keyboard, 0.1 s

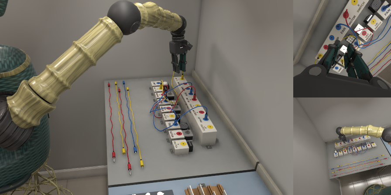R 176 600 1330, 9 99 -9, -89 4 -45, 24. Base. Camera 810, 0 51 86, 100 -1 0

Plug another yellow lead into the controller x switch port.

> a18 r3 w7 i5 e2 j3
